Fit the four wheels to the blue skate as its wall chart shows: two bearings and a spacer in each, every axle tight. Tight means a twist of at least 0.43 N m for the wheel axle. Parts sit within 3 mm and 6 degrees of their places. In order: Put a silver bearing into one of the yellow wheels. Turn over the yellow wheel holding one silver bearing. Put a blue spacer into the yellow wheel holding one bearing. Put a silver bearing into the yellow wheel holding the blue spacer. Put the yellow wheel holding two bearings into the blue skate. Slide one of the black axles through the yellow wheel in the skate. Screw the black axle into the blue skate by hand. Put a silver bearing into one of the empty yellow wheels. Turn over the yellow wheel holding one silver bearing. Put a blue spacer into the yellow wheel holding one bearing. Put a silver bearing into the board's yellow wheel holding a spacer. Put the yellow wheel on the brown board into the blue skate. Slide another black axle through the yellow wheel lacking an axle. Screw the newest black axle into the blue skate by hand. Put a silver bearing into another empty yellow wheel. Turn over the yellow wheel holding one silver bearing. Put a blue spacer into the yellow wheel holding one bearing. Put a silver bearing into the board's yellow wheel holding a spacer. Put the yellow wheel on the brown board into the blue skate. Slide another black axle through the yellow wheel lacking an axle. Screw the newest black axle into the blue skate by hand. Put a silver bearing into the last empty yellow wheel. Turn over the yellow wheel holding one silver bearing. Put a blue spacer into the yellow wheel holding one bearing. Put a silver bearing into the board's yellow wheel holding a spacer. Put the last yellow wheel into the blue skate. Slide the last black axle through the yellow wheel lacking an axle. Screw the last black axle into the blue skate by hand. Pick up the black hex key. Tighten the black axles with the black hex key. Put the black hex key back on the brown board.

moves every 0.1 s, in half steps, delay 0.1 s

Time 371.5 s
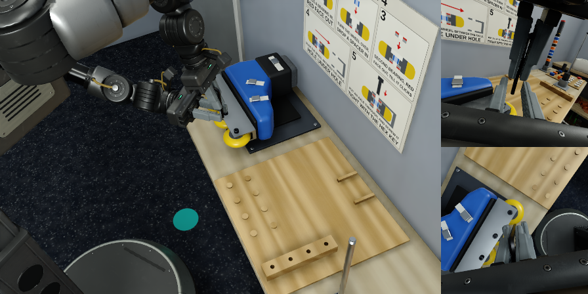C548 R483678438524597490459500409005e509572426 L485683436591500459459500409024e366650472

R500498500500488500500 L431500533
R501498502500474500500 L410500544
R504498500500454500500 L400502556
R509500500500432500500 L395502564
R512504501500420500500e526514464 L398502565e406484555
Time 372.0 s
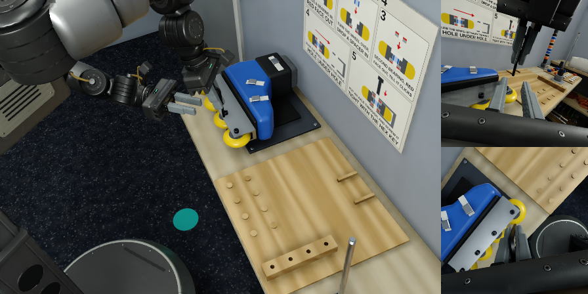C548 R484678438525597494479500402005e509571425 L466683446591501460460500409024e346651484

R511510500500416500500e537526451 L402502566
R511526500500416500500e542548433 L408502563
R509538500502424499500e543558424 L418502556
R509538500502444499500 L438502543
R506528499500464500500 L461500526
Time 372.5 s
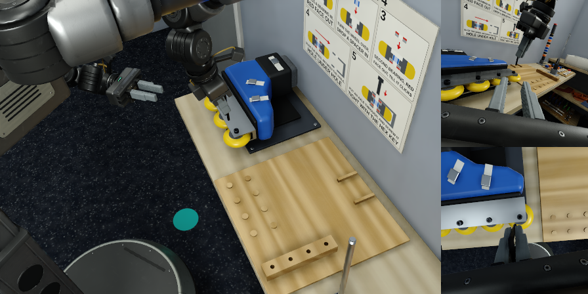C548 R486683438522597513552499414005e518581411 L440684463591500460460500409024e322646496

R502516499500482500500 L481500511
hold
hold
R500500500
hold
hold
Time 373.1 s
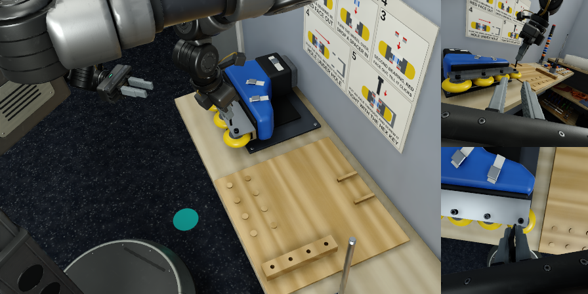C548 R487687438520597517565500424005e520584406 L434684467591500459459500409024e318645497

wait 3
R505500496
R512500492
R513504490501500502500 L500500500
R511508491
R506510495
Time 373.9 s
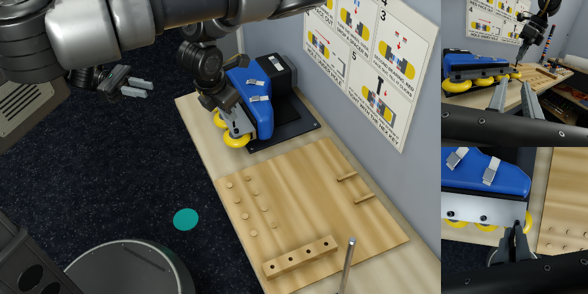C548 R490687436519597517565500424005e522585403 L434684467591500459459500409024e318645497

R504508498
R501506502
Re499512494
R498502501
R499504498e499512494 L500500500
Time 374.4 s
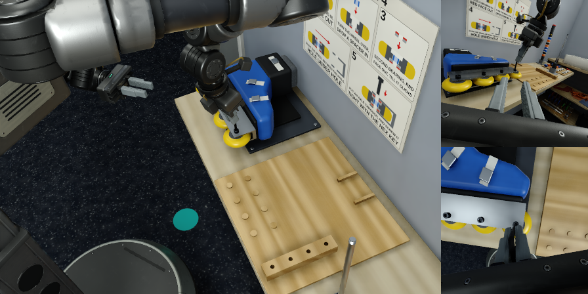C548 R490689436519597517565500424005e522587400 L434684467591500459459500409024e318645497

R500506500e499512494
R500506500e498510496
R500508500
R500512500
hold
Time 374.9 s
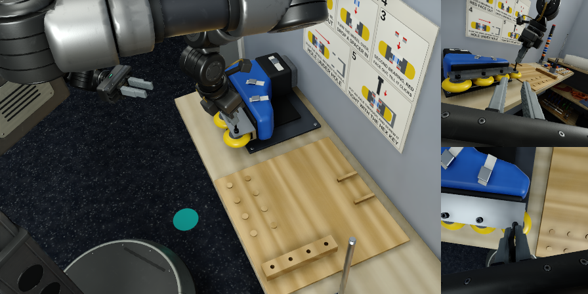C548 R490691436520597517565500424005e523589399 L434684467591500459459500409024e318645497

hold
hold
R500502500500506500500
R498502501500514500500
R498502501498526501500
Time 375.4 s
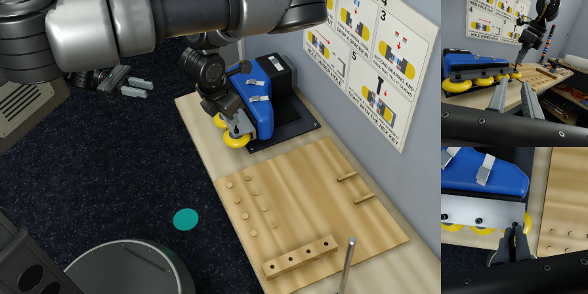C548 R490691436520596517563500422005e522590399 L434684467591500459459500409024e318645497

R498502501498534501500
R498502501501538502500
R498502501501540502500
R498502501500540500500
R498502501500538500500
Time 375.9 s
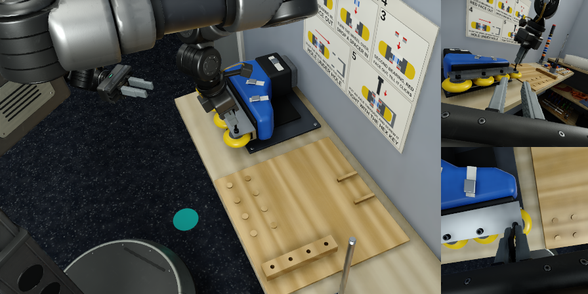C548 R490691436524597509536500407006e520590406 L434684467591500459459500409024e318645497

R498502501500532500500
R500502500497522499500
hold
R500502500497508499500
hold
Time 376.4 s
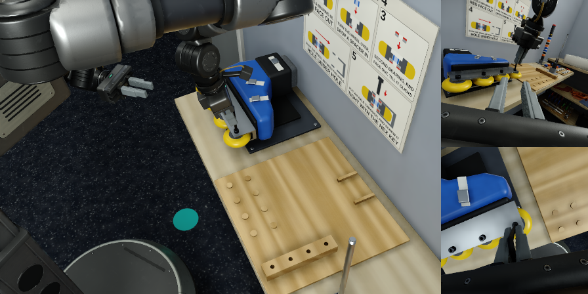C548 R490691437525597506519501402006e518591409 L434684467591500459459500409024e318645497

hold
R500502500497498499500
R499502498497488499500
R499502498499480498500e503496497
R499502498499476498500
R500500500500482500500
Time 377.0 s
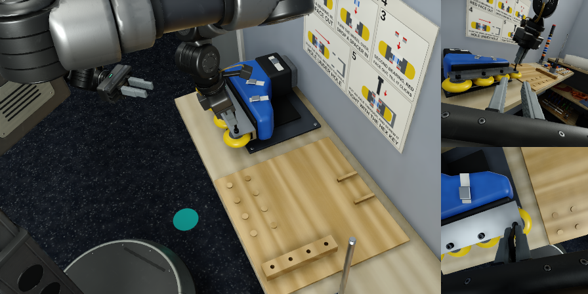C548 R490691437525597507528500404006e518591408 L434684467591500459459500409024e318645497

R500498500500490500500
R500492500
R500486500
R500486500
R500490500
